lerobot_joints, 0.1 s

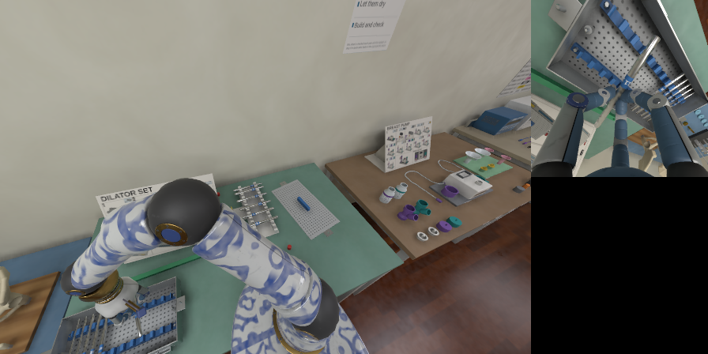R joints -49 36 22 99 -14 41 -30, 262 464 110, -1 12 -99, -28 95 11, 5, tips 0 -15 147, 6 6 144, -5 6 144. Torso joints 580. Base. Camera 17 123 768, 67 -25 -70, -34 -94 0
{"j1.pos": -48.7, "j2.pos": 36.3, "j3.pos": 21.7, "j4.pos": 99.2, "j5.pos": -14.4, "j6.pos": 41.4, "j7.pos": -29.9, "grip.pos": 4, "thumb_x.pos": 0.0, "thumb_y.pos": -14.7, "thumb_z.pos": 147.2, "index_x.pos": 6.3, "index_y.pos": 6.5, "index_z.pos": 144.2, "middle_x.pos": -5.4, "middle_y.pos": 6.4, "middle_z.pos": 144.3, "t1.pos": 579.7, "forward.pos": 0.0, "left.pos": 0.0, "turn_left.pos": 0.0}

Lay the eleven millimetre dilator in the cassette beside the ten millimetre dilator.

{"j1.pos": -56.6, "j2.pos": 42.5, "j3.pos": 18.6, "j4.pos": 87.6, "j5.pos": -13.3, "j6.pos": 44.5, "j7.pos": -17.9, "grip.pos": 0, "thumb_x.pos": 0.0, "thumb_y.pos": 1.0, "thumb_z.pos": 138.5, "index_x.pos": -5.2, "index_y.pos": -2.4, "index_z.pos": 136.5, "middle_x.pos": 6.8, "middle_y.pos": -3.8, "middle_z.pos": 134.9, "t1.pos": 579.7, "forward.pos": 0.0, "left.pos": 0.0, "turn_left.pos": 0.0}
